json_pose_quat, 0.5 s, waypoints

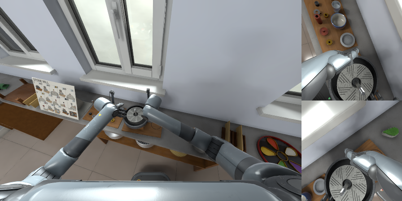R 547 71 176, 19 78 -59, 29 -62 -73, 9, tips 71 87 86, 30 110 119, 6 116 126, -17 101 123. L 541 161 175, 25 -81 -54, -25 -59 77, 8, tips 71 -87 86, 30 -109 119, 6 -114 127, -18 -103 123. Base. Head 0 50. Camera 127 0 782, 64 0 -77, 0 -100 0
{"right": {"position": [0.547, 0.071, 0.176], "rotation": [0.425, -0.888, -0.093, -0.149], "gripper": 0.009, "thumb": [0.071, 0.087, 0.086], "index": [0.030, 0.110, 0.119], "middle": [0.006, 0.116, 0.126], "ring": [-0.017, 0.101, 0.123]}, "left": {"position": [0.541, 0.161, 0.175], "rotation": [0.450, 0.875, -0.054, 0.169], "gripper": 0.008, "thumb": [0.071, -0.087, 0.086], "index": [0.030, -0.109, 0.119], "middle": [0.006, -0.114, 0.127], "ring": [-0.018, -0.103, 0.123]}, "base": [0.000, 0.000, 0.000], "head": [0.002, 0.873]}

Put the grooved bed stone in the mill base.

{"right": {"position": [0.535, 0.012, 0.214], "rotation": [0.433, -0.883, -0.118, -0.135], "index": [0.029, 0.110, 0.119], "ring": [-0.019, 0.109, 0.121]}, "left": {"position": [0.541, 0.173, 0.188], "rotation": [0.451, 0.875, -0.054, 0.169], "gripper": 0.010, "index": [0.029, -0.109, 0.119], "middle": [0.006, -0.118, 0.125], "ring": [-0.018, -0.109, 0.121]}, "head": [0.005, 0.872]}
